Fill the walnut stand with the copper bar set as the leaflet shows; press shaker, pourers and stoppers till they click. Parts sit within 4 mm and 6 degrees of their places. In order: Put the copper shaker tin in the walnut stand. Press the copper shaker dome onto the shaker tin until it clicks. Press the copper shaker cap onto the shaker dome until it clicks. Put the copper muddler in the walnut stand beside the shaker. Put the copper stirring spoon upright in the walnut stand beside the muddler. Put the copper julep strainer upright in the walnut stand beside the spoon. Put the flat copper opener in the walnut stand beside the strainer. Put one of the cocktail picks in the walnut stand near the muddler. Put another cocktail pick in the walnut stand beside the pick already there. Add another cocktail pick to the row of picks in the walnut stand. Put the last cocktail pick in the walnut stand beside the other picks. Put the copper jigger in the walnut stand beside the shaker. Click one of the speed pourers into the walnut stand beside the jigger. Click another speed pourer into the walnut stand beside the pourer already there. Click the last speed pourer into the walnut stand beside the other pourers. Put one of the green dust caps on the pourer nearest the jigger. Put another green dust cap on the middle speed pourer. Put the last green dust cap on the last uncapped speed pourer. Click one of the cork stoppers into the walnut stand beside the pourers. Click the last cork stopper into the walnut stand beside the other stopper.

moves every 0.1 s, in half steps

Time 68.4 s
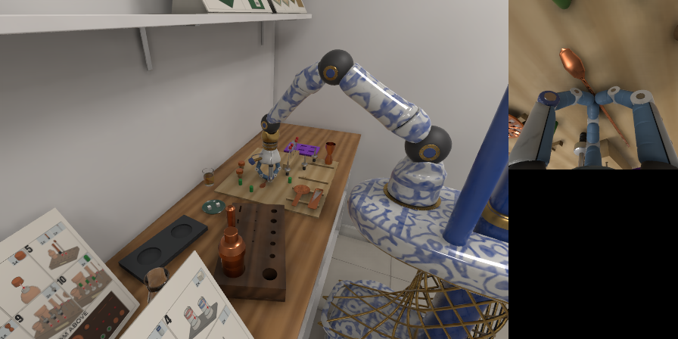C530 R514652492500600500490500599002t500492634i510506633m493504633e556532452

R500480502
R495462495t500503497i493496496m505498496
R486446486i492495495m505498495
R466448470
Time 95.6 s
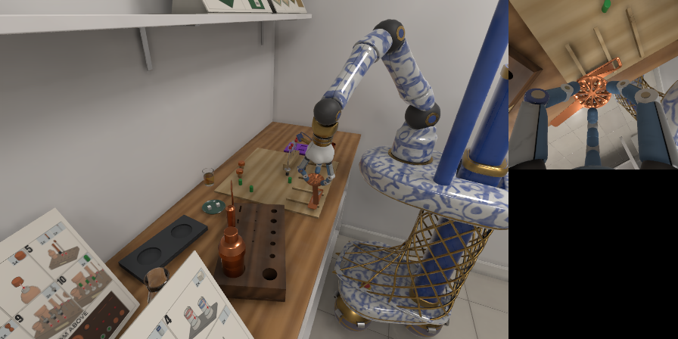C530 R551619445502597525598494516047t500469646i527515646m471515646e600514478

R509466430526472496500
R507468432526470498500
R503470435524470501500
R500472439523472503500
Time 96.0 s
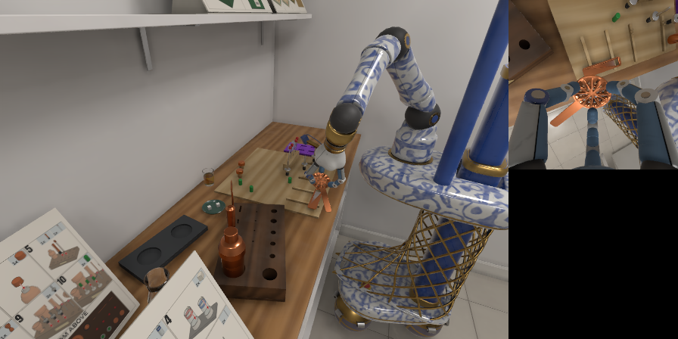C530 R552612431495591542593489535047t500469646i527515646m471515646e599519465

R496474444523472503500
R493476446525472505500
R491476451525472507500
R488478455523470507500
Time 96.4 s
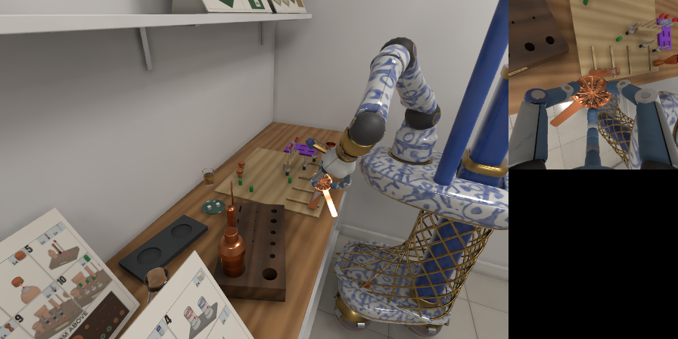C530 R549607421482582555584484551047t500469646i527515646m471515646e599525453

R482480460521470509500
R481480462522470511500
R477482465522472511500
R474482469522472513500
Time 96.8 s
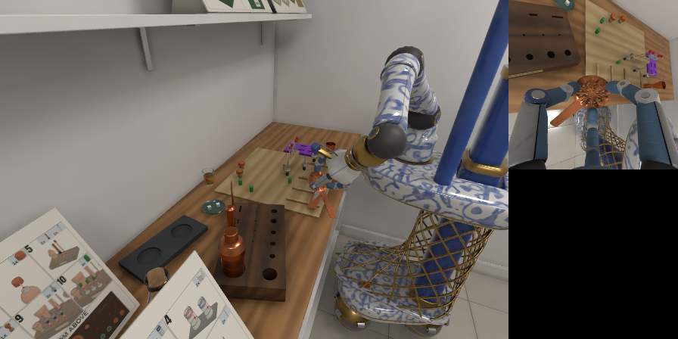C530 R544603413465571561573480565047t500469646i527515646m471515646e601530444

R470484474522470513500
R468484476520470515500
R463486481518470516500
R460488485519470518500
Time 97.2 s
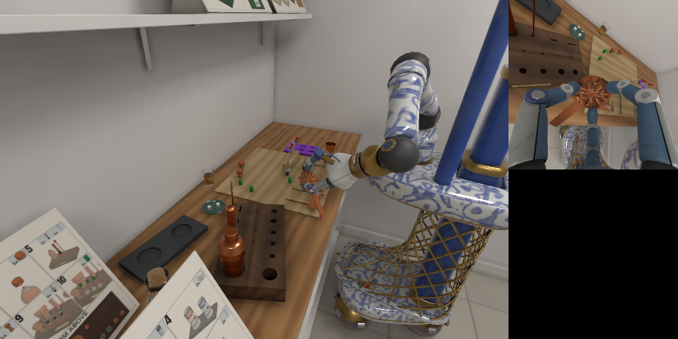C530 R536599408445557561560477577047t500469646i527515646m471515646e603533439

R456488490517470518500
R453490492515470518500
R449490495515470520500
R447492499515470522500
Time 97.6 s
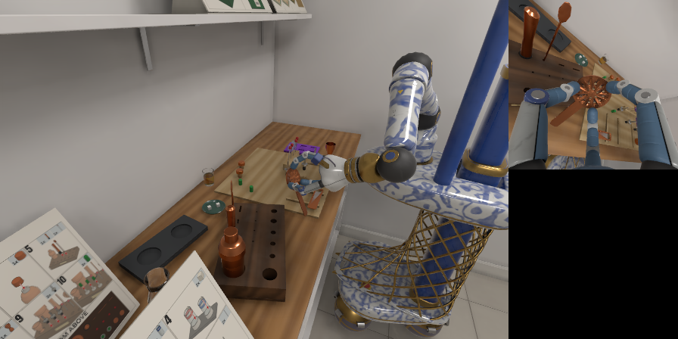C530 R526597406426542553546475585047t500469646i527515646m471515646e604533438

R444494504513470520500
R439496508511470521500
R435498513511470523500
R431502515509470523500
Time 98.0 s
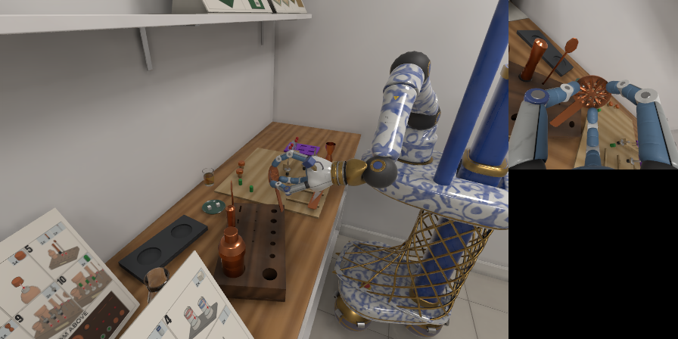C530 R512596407411525538532473591047t500469646i527515646m471515646e603532439

R428506518509468523500
R424510522507468523500
R423518527505470524500
R423528529505472522500
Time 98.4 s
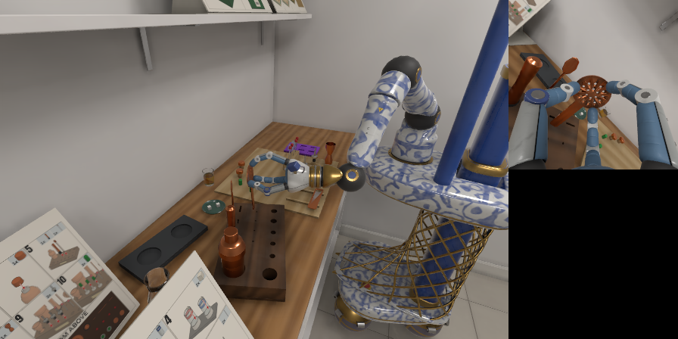C530 R496598410402508519516472595047t500469646i527515646m471515646e599535441

R437544527504476518500
R456552520502482512500
R476544513499490506500
R489530508
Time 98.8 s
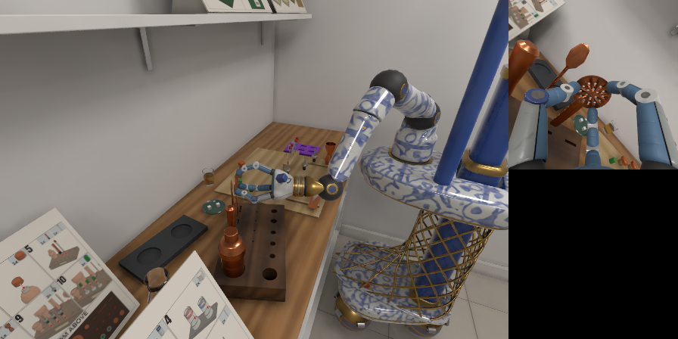C530 R488607413400500509508472596047t500469646i527515646m471515646e592544442

R499516504
hold
hold
hold
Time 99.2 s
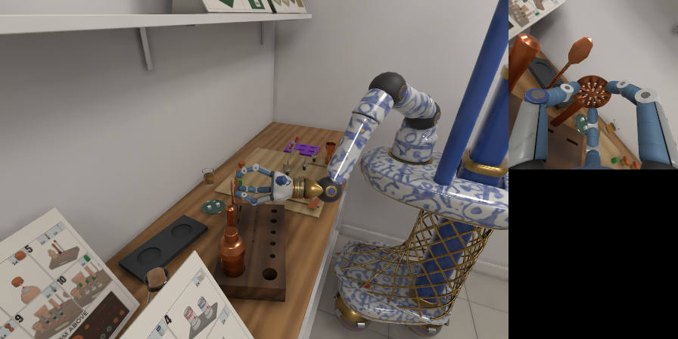C530 R488608413400500509508473596047t500469646i527515646m471515646e592546441

hold
hold
hold
R500498500500500502500
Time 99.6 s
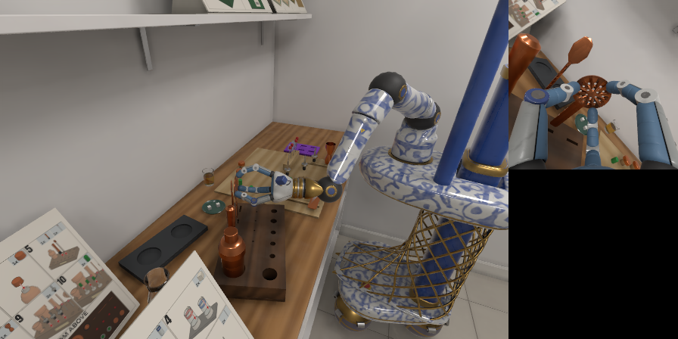C530 R488608413400500509508473596047t500469646i527515646m471515646e592545441

hold
hold
hold
R500504502502500500500
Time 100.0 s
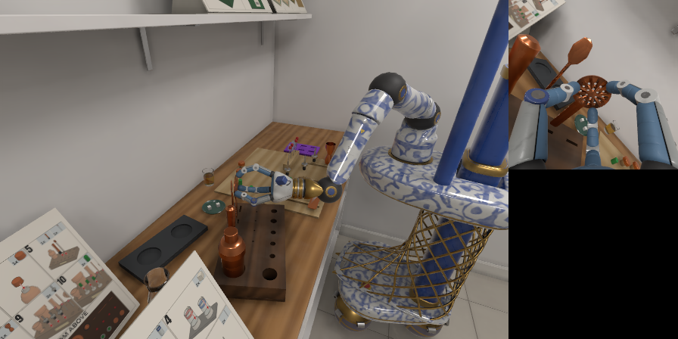C530 R488608413400500509508472596047t500469646i527515646m471515646e592546441

R498508502504500497500
R498512502
R501516504502498500500
R500516502
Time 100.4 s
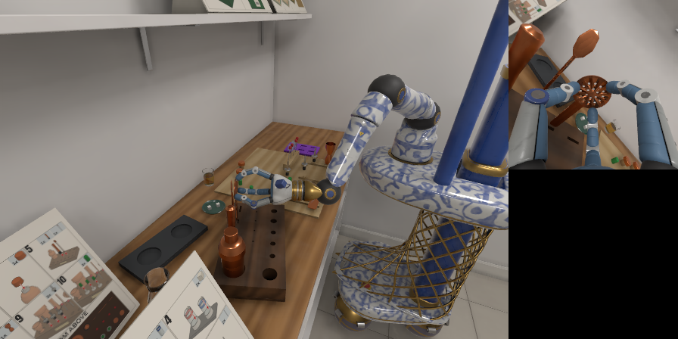C530 R488611414400500508507470595047t500469646i527515646m471515646e591547441

R500516500
R500512500
R500510500
hold
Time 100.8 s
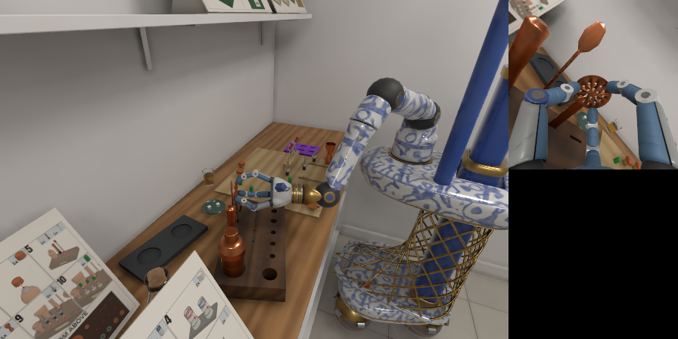C530 R488613414400500508507470595047t500469646i527515646m471516646e590549440

R500504500
hold
hold
R500512500
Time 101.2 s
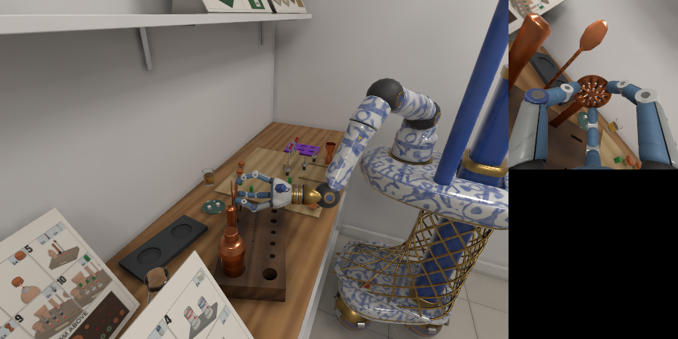C530 R487614414400500508507470595047t500469646i527515646m471515646e590550440

R500526500
R498532500500500498500
R498530500499500496500e488520504
R496520503
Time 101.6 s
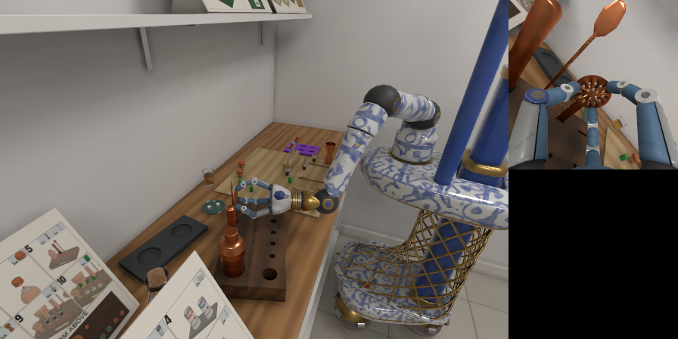C530 R487620414400502508507470595047t500469646i527515646m471515646e589554440

R496514503
R498512500
R498512500
hold
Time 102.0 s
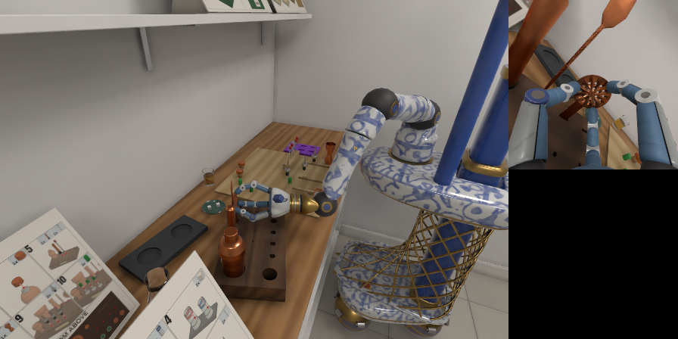C530 R487623414400502508507471595047t500469646i528515646m471515646e588556440

hold
Rt500505499i494497499m506498499
hold
Rt500501502i501501503m499501503
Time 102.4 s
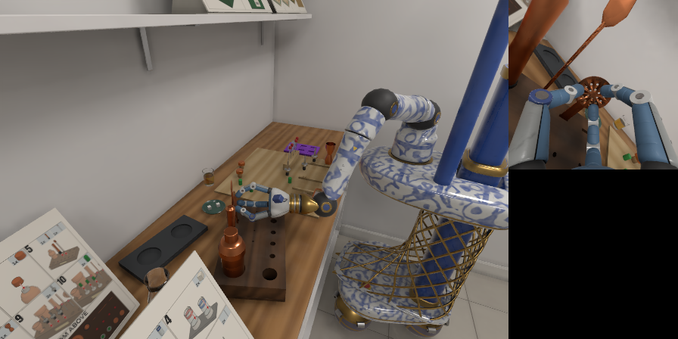C530 R487623414400502508507470595029t500476645i518510644m480512644e588556440

Rt500501502i500500503m499500503
Rt500501501i499500502m500500502
Rt500504500i496498500m503498500
Rt500505500i495497500m504498500
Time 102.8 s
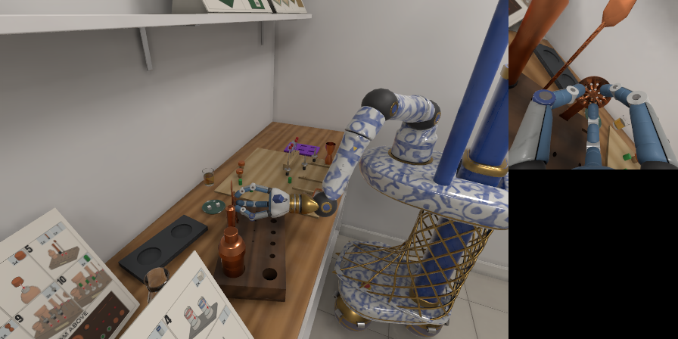C530 R487623414400502508507470595027t500478646i517510647m480511646e588556440

Ri496497500m504498500
Rt500504500i496497500m504498500
Rt500505500i495497500m504498500
Ri495497500m504498500
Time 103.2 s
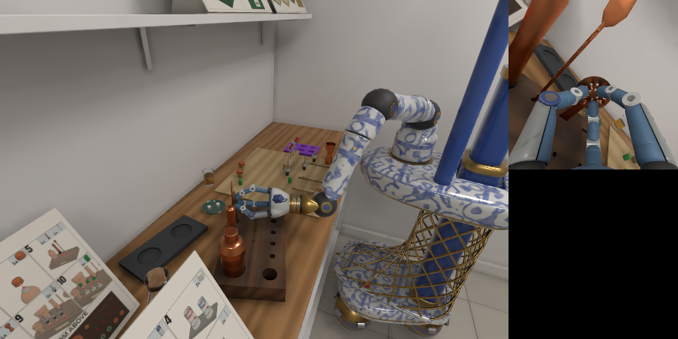C530 R487623414400502508507470595016t500484646i512507647m485509647e588556440

Rt500505500i495497500m504498500
Rt500505500i495497500m504497500
Rt500505500i495497500m504497500
Rt500505500i495497499m504497500
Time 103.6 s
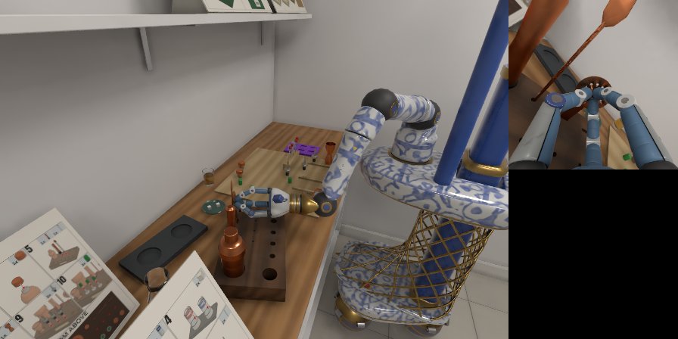C530 R487623414400502508507470595004t500490647i506503647m489506647e588556440

Rt500505500m504498500
R506500499t500505500m505498500
R518498500t500505500m505497500
R530492498i498498499m505497499
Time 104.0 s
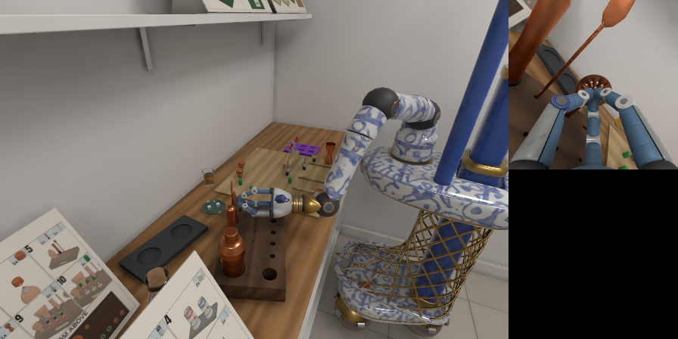C530 R489623414400502508507470595000t500493648i506504648m492505648e588556439

R532476500t500505497i493495496m506497496
R531456508t500506497i494496497m505497497
R535436523i493495497m505497497
R546426540i493495496m506496497
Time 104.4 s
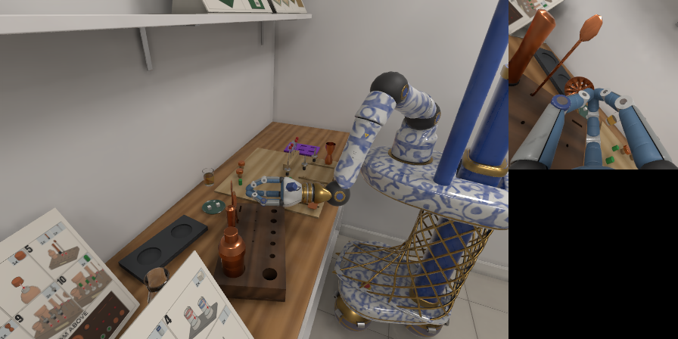C530 R496613417400502507506470595000t500493648i506504648m493504647e592545441

R558432557
R563448562e531426536
R558464559t500505497i494496496m506497497
R547478548
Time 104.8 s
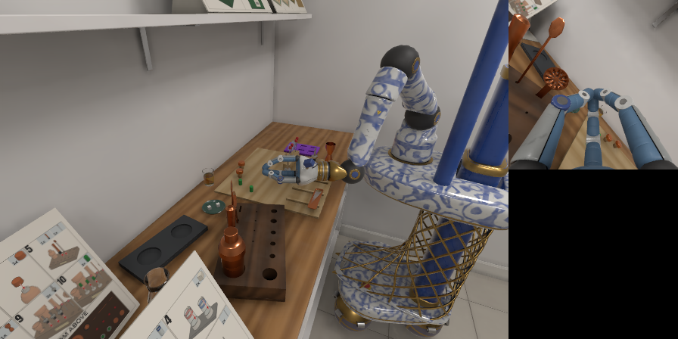C530 R509603429400502507506471595000t500493648i505504648m493504647e599529447

R533486534
R519494520
R507498509
hold
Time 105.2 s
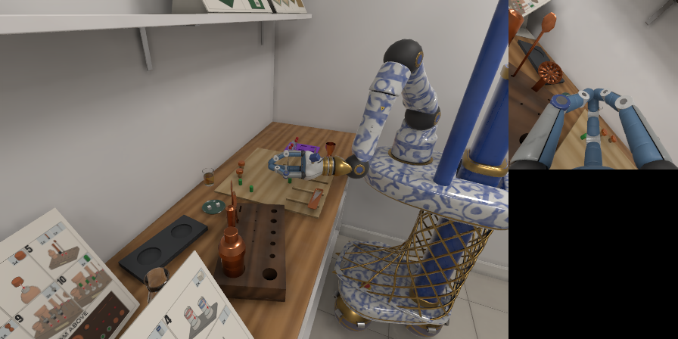C530 R512602433400502508507471595000t500493647i506504648m493504647e601526449

Ri494497497
hold
hold
Rt500504497
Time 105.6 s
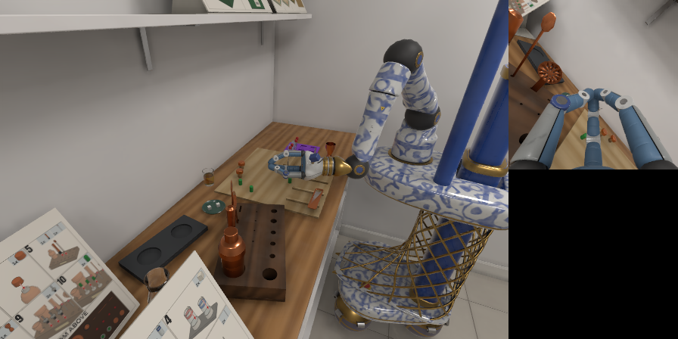C530 R512602433400502508507471595000t500493647i506505648m493504647e601526449

B500503500
B499508500
Rt500504498 B497515500
R500500498i495497497 B496522500
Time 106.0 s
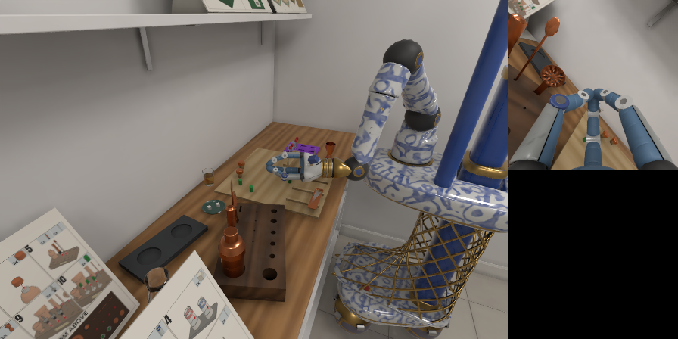C530 R511602429400502508507471595000t500493647i506504648m493504647e600526446

B495528500
Rm505497497 B494532501
B493536501
B493539500
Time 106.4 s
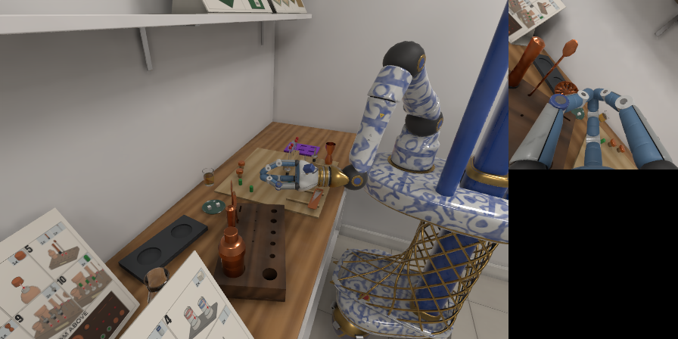C530 R505602415400502508507471595000t500493647i506504648m493504647e594526434

Ri495497497m505497497 B493540500
B493539501
B493537501
B494534500
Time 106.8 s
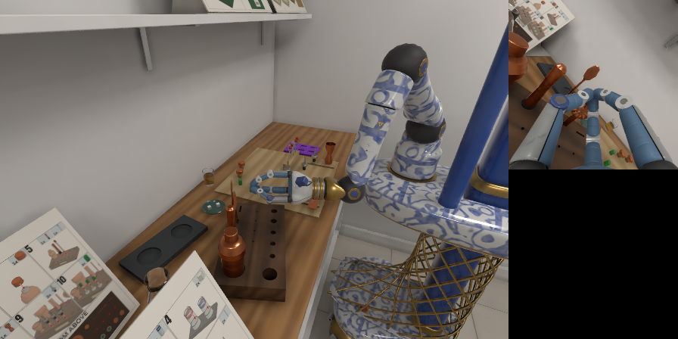C530 R498602400400502508507471595000t500493647i506504647m493504647e588526419

B495530500
B496525500
Ri495498497 B496519500
B498512500
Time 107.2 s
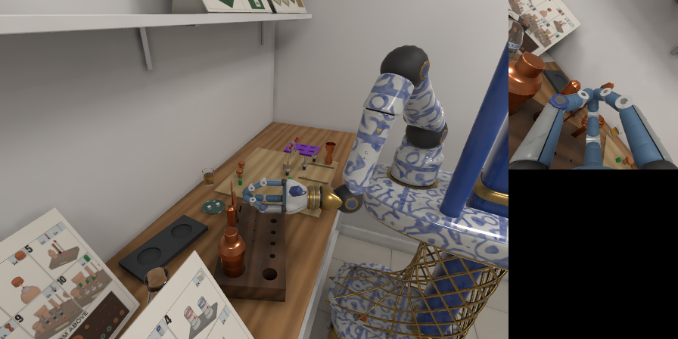C530 R494602391400502508507470595000t500493647i506504647m493504647e583526409

hold
hold
Rt500504498
hold
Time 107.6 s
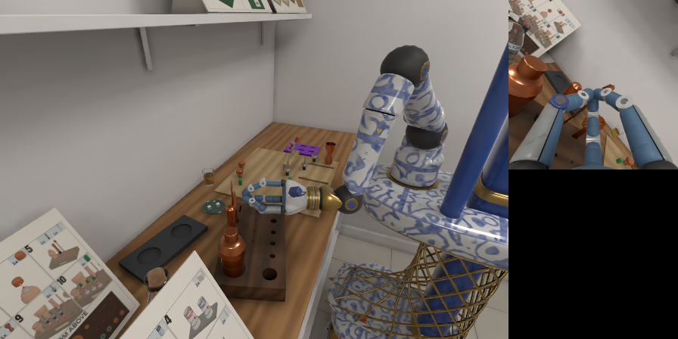C530 R494602391400502508507470595000t500493647i506504647m493504647e582526408

hold
hold
hold
R500498500
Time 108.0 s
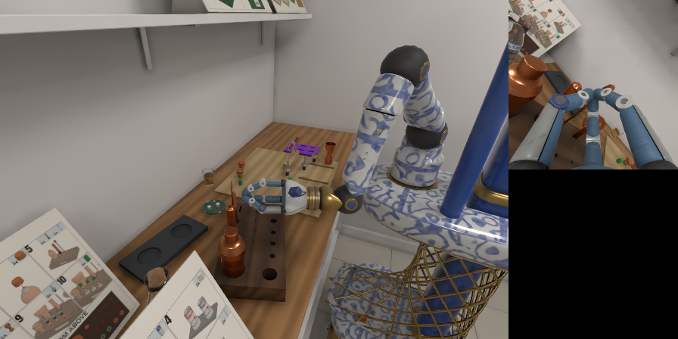C530 R494602391400502508507470595000t500493647i506504647m493504647e582526408

R500484502500498498500t500501498i497499497m502498497
R499470504499496496500t500494499i505503499m496502499
R497454508499492490500t500486500i512507500m490505500
R493446511500484482500t500485501i513508501m489506501
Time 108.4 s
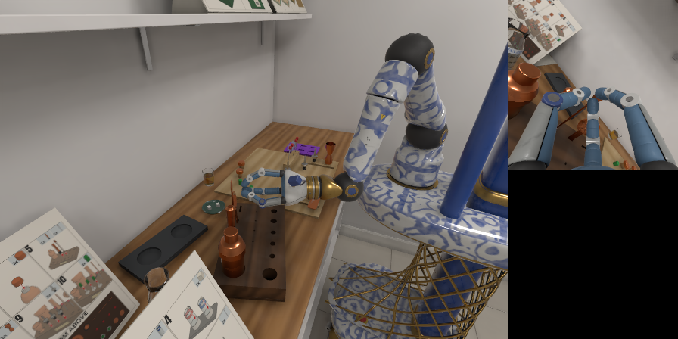C530 R493595392400507503501471596014t500484646i512508646m487506646e586520412

R492450515501480476500t500490501i510506501
R491460519502476471500t500497500m496503500
R490470517502474469500i501500500
R490478517504474469500
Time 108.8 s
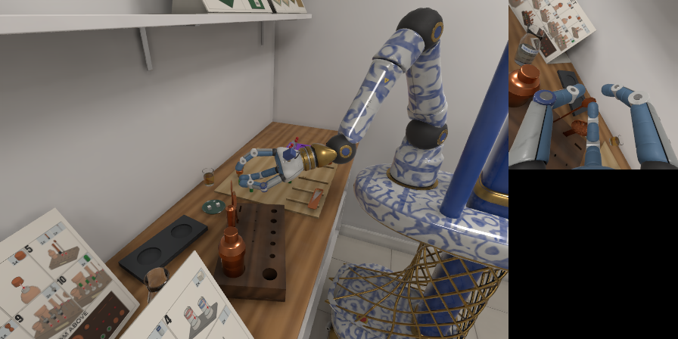C530 R491588395405527487479471594028t500478647i519512647m482510646e595508426

R490484517504476469500t500501500
R491488519506476469500e520478556
R491492519508478473500e504488572
R491494519509478475500t500501500i499499500e492496578
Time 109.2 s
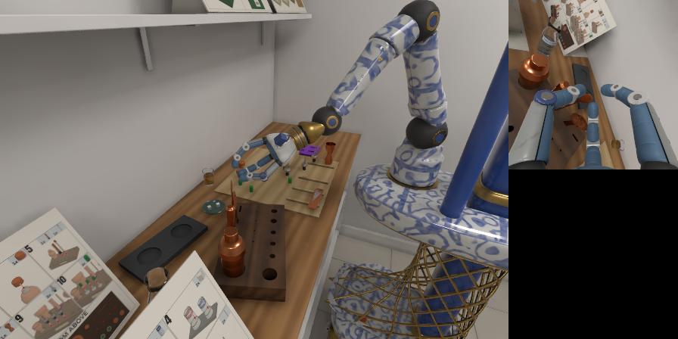C530 R490587398414545476461473588027t500478647i519511647m482510646e599504438

R488494518509478475500e489500570
R488494516508476473500
R488498514510476472500
R488500516512476472500
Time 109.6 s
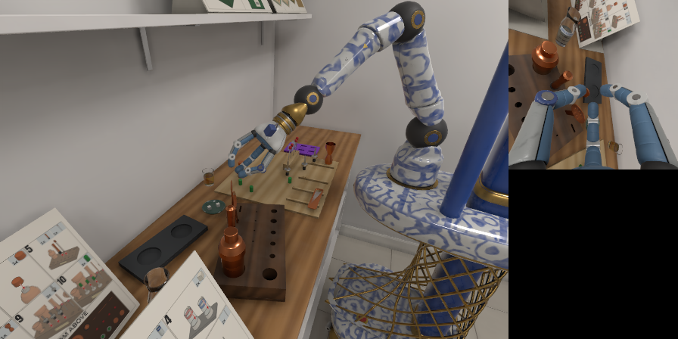C530 R488587401429562467443476579026t500479647i518511647m482510646e596504449

R488500514513474474500
R488504516515474474500
R490506514515476476500
R490506514517476476500
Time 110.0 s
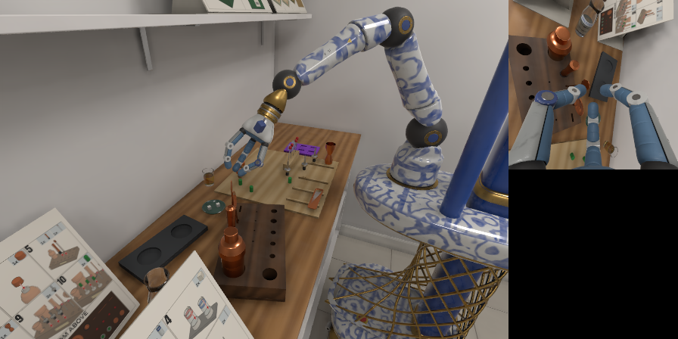C530 R486588404448577463426481564025t500479647i518510647m482510646e591507450

R490508514519476475500
R488510514521476477500
R488514514521476479500
R490514514521476479500
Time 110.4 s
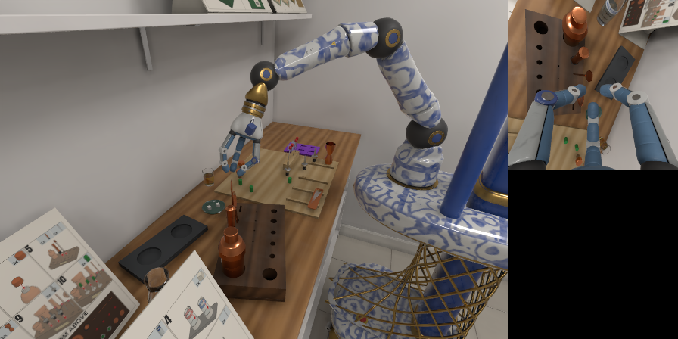C530 R484591408470590468412487545025t500479647i518510647m482510646e582513444

R490516514522476481500
R489518512524476481500
R490522514526476482500
R489526512526476484500
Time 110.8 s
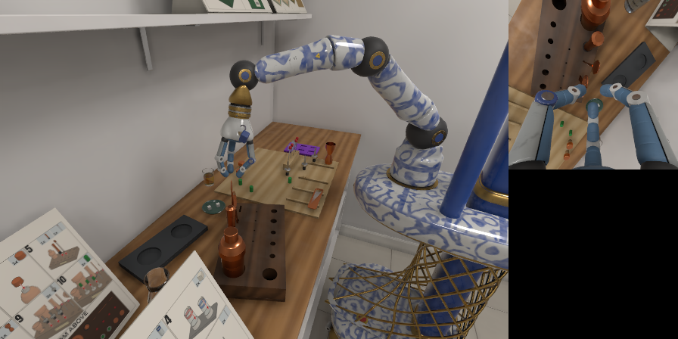C530 R483595411488597481404493527025t500479647i518510647m482510646e572523436

R491530511524478485500
R491534511524478487500
R491542509523482489500
R495548507519486491500
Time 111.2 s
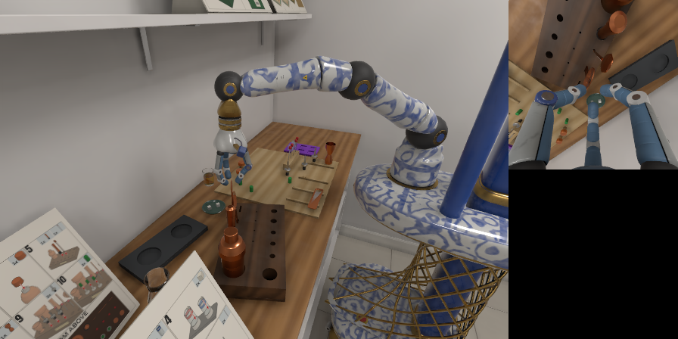C530 R481602414499600496401499512025t500479647i518510647m482510646e563537429

R497546505511490494500
R499534504506494499500
R500520502e502504486
hold
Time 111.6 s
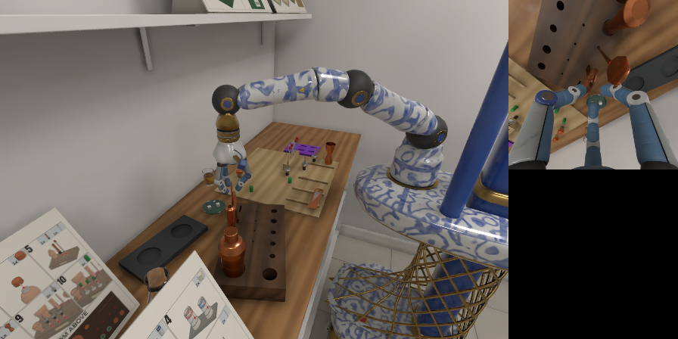C530 R481609414500600500400500508025t500479647i518510647m482510646e562541426

hold
hold
hold
hold
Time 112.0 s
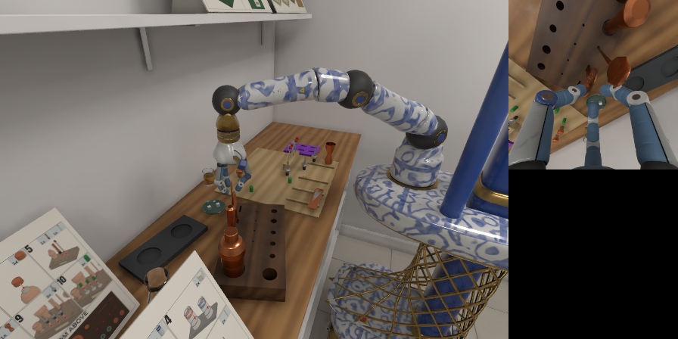C530 R481609414500600500400500508025t500479647i518510647m482510646e562541425

hold
hold
hold
R500500498
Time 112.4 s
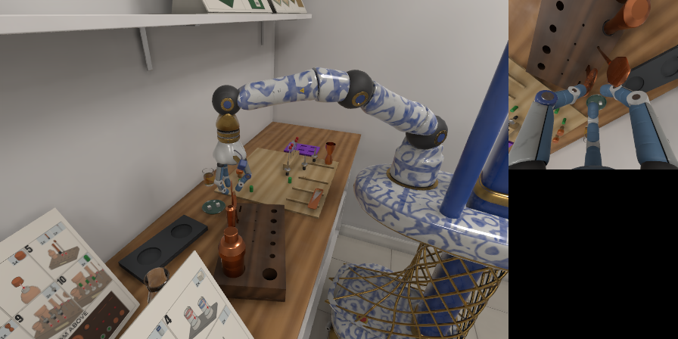C530 R481609414500600500400500508025t500479647i518510647m482510646e562541425

hold
hold
hold
R502512500
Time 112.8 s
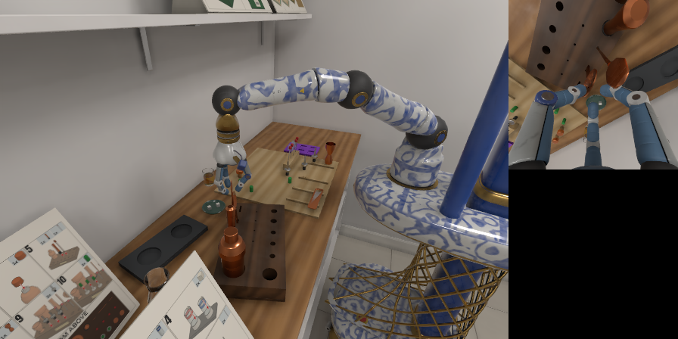C530 R481609414500600500400500508025t500479647i518510647m482510646e562542425

R504526499e502502486
R504532499e503506477
R500528502e500510484
R500516502
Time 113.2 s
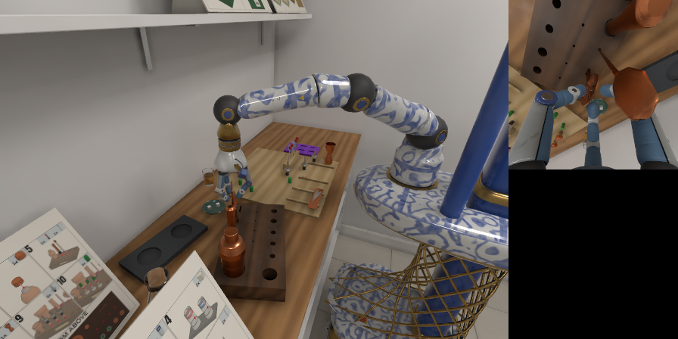C530 R481615414500600500400500508025t500479647i518510647m482510646e562543422

R500506502
hold
hold
R506498499
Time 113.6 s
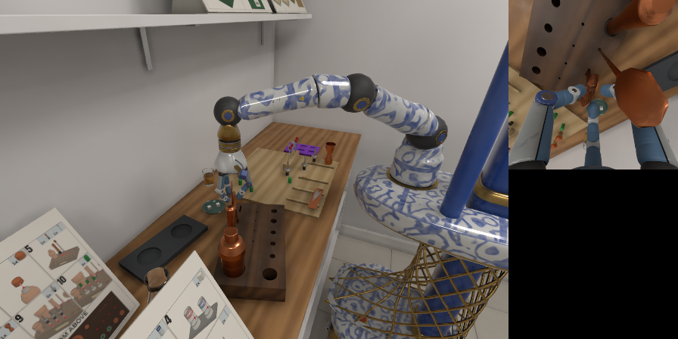C530 R481616414500600500400500508025t500479647i518510647m482510646e562543422

R514498498
R518498500
R516500500
R514500500
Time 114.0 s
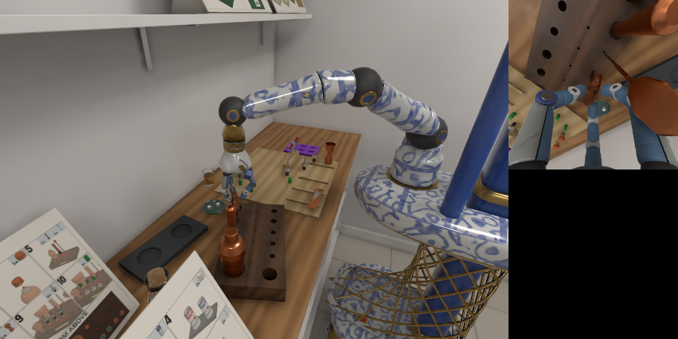C530 R485616414500600500400500508025t500479647i518510647m482510646e565539420

R512500498e508484503
R510498499
R508498499
hold
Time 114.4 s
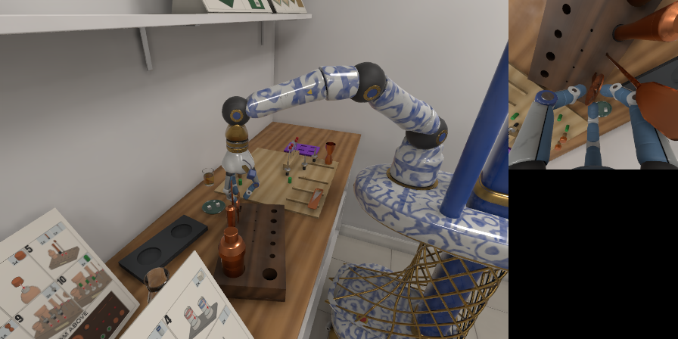C530 R487615414500600500400500508026t500479647i518510647m482510646e566536421

R502500500
hold
hold
R496500501
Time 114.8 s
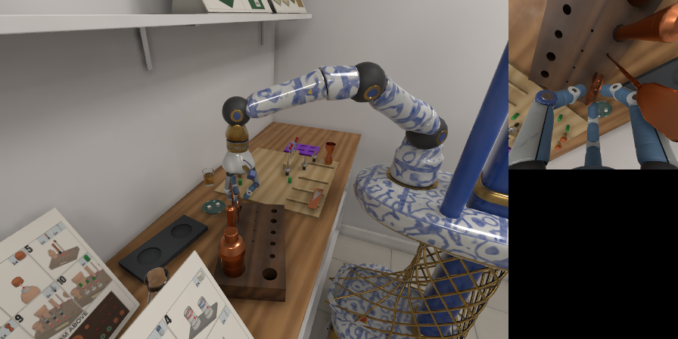C530 R487615414500600500400500508025t500479647i518510647m482510646e567536421

R494500501
R494500501
hold
hold
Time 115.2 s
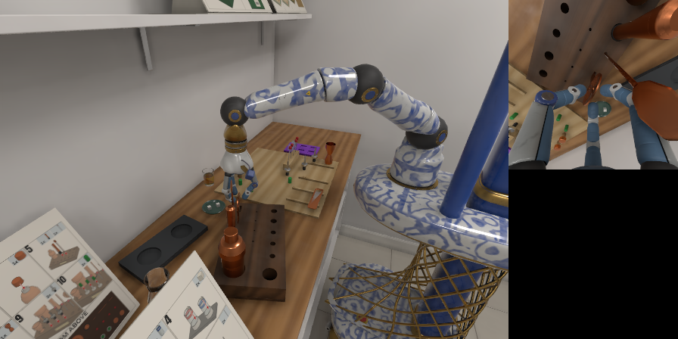C530 R486616414500600500400500508025t500479647i518510647m482510646e566537421

hold
hold
hold
hold
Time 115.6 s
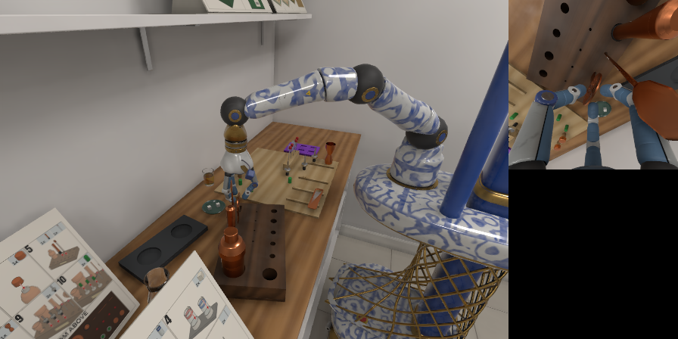C530 R486615414500600500400500508025t500479647i518510647m482510646e566537421

R500486500
R500470502
R504448512500504500500
R505432524500508500500
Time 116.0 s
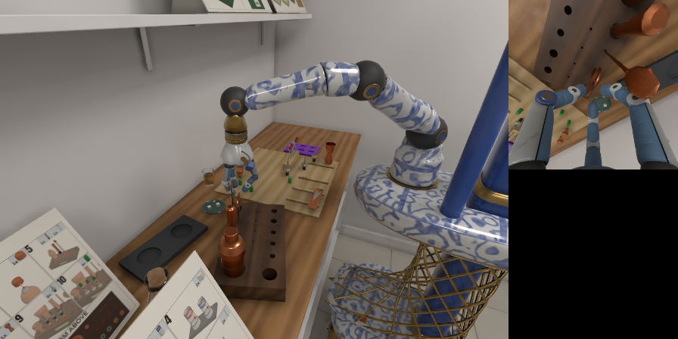C530 R486608415500600500401500510025t500479647i518510647m482510646e567535422

R510426547500514500500
R518432570500522498500
R529444583500528498500
R541452581500534500500
